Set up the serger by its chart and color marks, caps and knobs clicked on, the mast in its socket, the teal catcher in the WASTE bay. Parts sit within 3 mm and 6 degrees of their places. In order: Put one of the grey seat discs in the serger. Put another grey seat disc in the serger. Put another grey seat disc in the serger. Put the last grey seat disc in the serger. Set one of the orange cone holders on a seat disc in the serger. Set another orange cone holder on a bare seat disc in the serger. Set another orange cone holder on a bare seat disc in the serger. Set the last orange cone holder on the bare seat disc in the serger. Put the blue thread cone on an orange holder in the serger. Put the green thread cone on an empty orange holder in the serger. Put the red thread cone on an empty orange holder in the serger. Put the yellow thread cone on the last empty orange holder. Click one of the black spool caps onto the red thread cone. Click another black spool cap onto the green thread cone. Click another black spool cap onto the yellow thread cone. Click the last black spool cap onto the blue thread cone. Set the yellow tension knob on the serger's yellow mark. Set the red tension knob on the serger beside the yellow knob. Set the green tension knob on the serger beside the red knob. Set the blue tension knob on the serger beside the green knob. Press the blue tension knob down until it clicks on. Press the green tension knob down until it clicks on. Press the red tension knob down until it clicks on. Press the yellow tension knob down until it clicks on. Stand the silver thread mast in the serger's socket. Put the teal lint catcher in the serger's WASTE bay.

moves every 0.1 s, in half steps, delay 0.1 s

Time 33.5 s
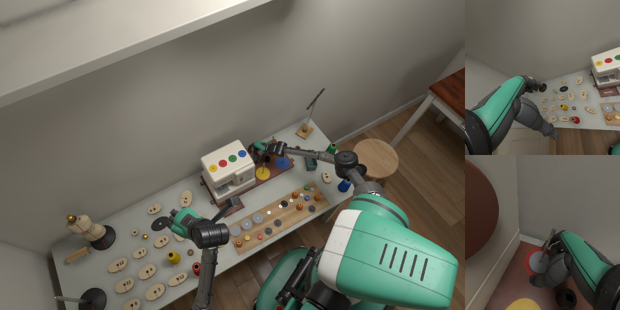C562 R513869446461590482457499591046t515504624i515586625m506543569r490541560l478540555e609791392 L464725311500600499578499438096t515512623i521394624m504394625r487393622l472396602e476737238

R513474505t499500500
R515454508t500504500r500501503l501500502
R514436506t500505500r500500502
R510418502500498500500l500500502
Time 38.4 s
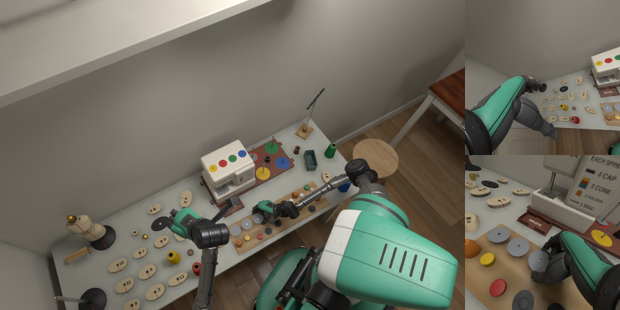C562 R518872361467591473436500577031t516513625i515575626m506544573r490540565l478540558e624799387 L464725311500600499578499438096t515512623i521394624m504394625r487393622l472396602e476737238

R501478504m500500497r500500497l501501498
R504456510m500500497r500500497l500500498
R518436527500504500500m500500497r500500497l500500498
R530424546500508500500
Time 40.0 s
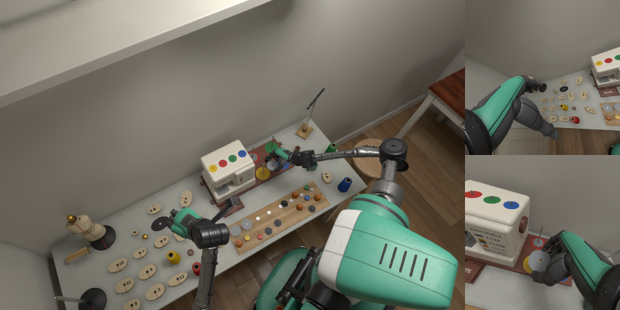C562 R536832417460591485464500593031t515514625i515575625m506545563r490542556l478542551e648768392 L464725311500600499578499438096t515512623i521394624m504394625r487393622l472396602e476737238

R515486604501516499500
R514490602500514500500e483500508
R511498602500514500500e479504509
R508504602503512500500e471512511
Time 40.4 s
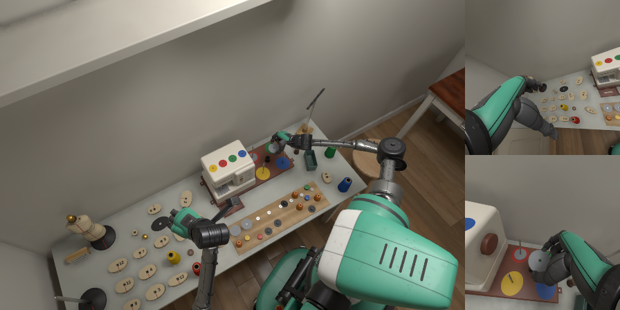C562 R539829440459591489474500597031t515514625i515575625m506545563r490542556l478542551e646768393 L464724311500600499578499438096t515512623i521394624m504394625r487393622l472396602e476737238

R509522594501510499500
R509530582501508499500
R506538555
R503540530
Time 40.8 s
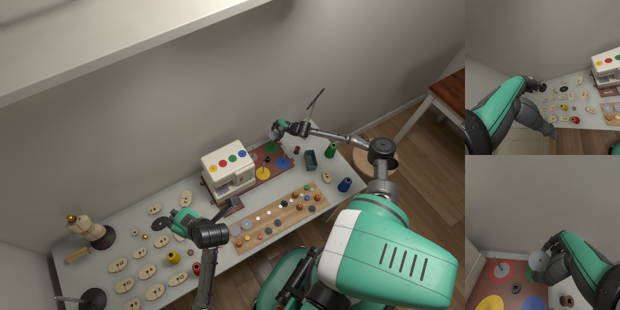C562 R541834459459591492480500598031t515514625i515575625m506545563r490542556l478542551e638771395 L463725311500600499578499438096t515512623i521394624m504394625r487393622l472396602e476737238

R503526511
R501508501
hold
hold
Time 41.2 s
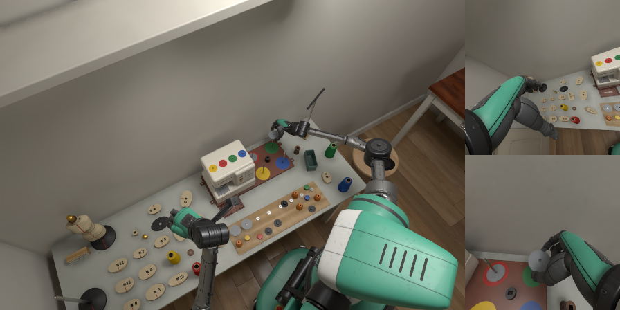C562 R541839462459591492481500598031t515514625i515575625m506545563r490542556l478542551e635774396 L464724311500600499578499438096t515512623i521394624m504394625r487393622l472396602e476737238

R500508500497500503500
R500516500496500504500
R499520499496500501500
R499522499
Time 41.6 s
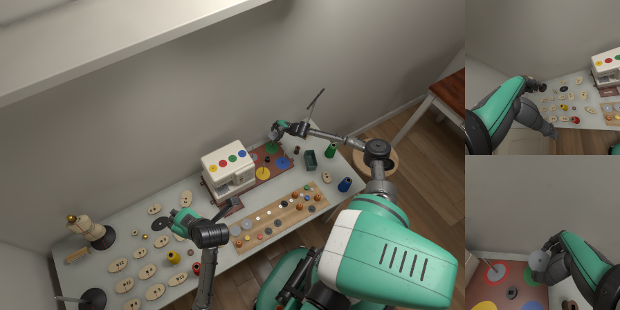C562 R541840462458590491481501598031t515514625i515575625m506545563r490542556l478542551e635774396 L464725311500600499578499438096t515512623i521394624m504394625r487393622l472396602e476737238

R499536499
R499554499
R499574499
R499584499
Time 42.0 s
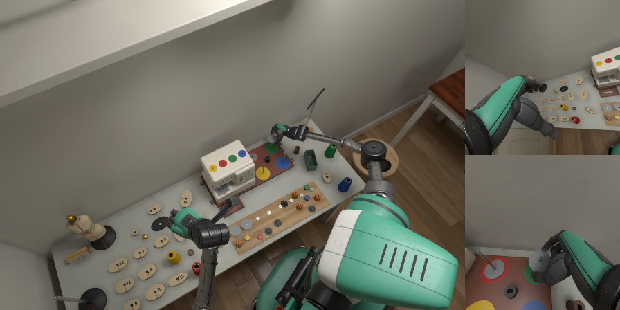C562 R541850461458590490481502598031t515514625i515575625m506545563r490542556l478542551e633778395 L464724311500600499578499438096t515512623i521394624m504394625r487393622l472396602e476737238

R499580499
R499568499
R500550497e477518497
R500532497
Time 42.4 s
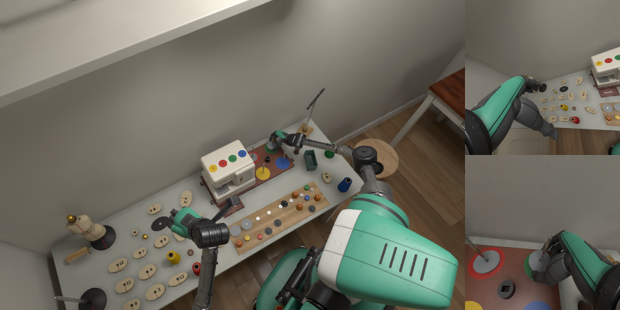C562 R541866461458590490481502598031t515515625i515575625m506545563r490542556l478542551e627785394 L464725311500600499578499438096t515512623i521394624m504394625r487393622l472396602e476737238

R499514499
hold
R499502499
hold
R500500500
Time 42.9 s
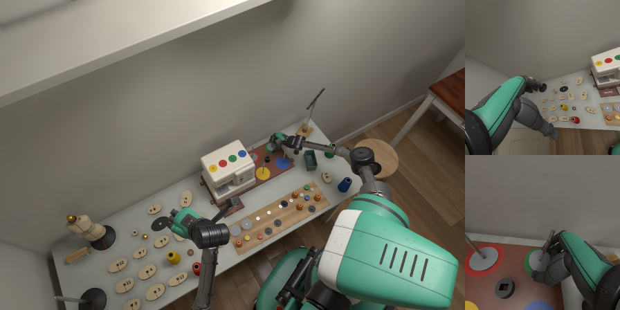C562 R541869461458590490481502598031t515515625i515576625m506545563r490542556l478542551e624787394 L464724311500600499578499438096t515512623i521394624m504394625r487393622l472396602e476737238

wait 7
Rr500501500
Rt501504500i501496500
Rt500499500i500501500r500499500
Rr500499500
Rt500498500i500501500
Rt500498500i500502500
